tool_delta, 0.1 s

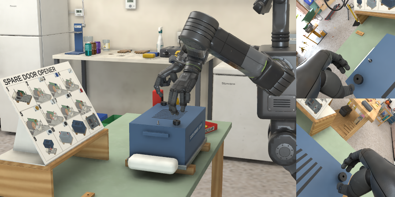R 79 391 1820, 0 100 0, -99 0 17, 34, tips 15 22 124, 24 71 125, 6 71 125, -10 40 66, -21 39 60. L 110 388 1531, 0 100 0, 60 0 80, 34, tips 15 -22 124, 24 -72 125, 6 -71 125, -10 -40 66, -22 -39 60. Base. Camera 630, 0 22 98, 100 0 0

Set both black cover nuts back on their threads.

R502500500500500500499t500500500i500500500m500500499r500500500l500500500 L499498501500500500500t500500500i500500500m500500500r500500501l500500500 B507478505
